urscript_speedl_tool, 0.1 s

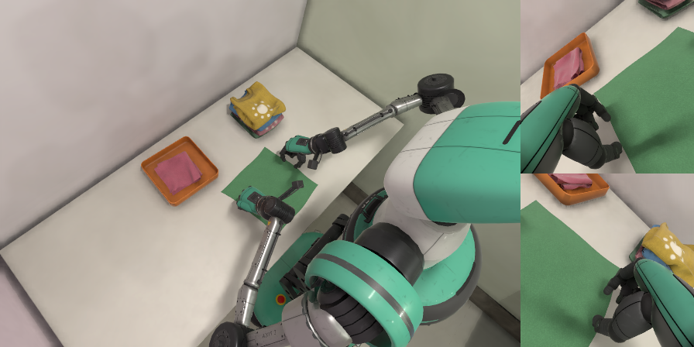R 200 939 543, -1 100 -7, -84 2 54, 19, tips 15 23 124, 16 72 125, 6 43 74, -10 40 66, -21 39 60. L 72 935 371, 7 100 3, 72 -3 -69, 20, tips 15 -23 125, 15 -71 125, 6 -43 74, -10 -41 66, -22 -39 59. Base. Camera 992, 9 88 46, 100 -10 0

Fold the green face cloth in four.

speedl(in_tool([-0.008, -0.001, 0.010, 0.00, 0.00, 0.00]), a=5) # right
rq_move(203) # right
set_thumb([0.000, 0.000, 0.000]) # right
set_index([0.000, 0.000, 0.000]) # right
set_middle([0.000, 0.000, 0.000]) # right
set_ring([0.000, 0.000, 0.000]) # right
set_little([0.000, 0.000, 0.000]) # right
speedl(in_tool([0.017, -0.001, 0.033, 0.00, 0.00, 0.00]), a=5) # left
rq_move(203) # left
set_thumb([0.000, 0.000, 0.000]) # left
set_index([0.000, 0.000, 0.000]) # left
set_middle([0.000, 0.000, 0.000]) # left
set_ring([0.000, 0.000, 0.000]) # left
set_little([0.000, 0.000, 0.000]) # left
set_base([0.000, 0.000, 0.00])
